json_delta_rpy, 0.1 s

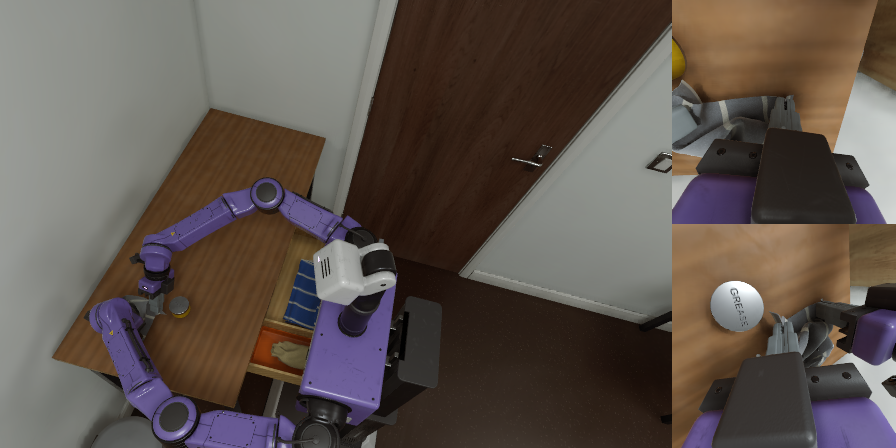R 603 -25 178, 1 45 -89, 18 88 45, 3. L 630 77 138, 0 0 -100, 27 96 0, 2. Base. Camera 138 354 1365, 1 -58 -82, -97 -21 14

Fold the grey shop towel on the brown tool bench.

{"right": {"position": {"x": 0.3, "y": 0.2, "z": 12.2}, "grip": 0.01}, "left": {"position": {"x": 0.7, "y": -0.2, "z": 12.1}, "grip": 0.00}}
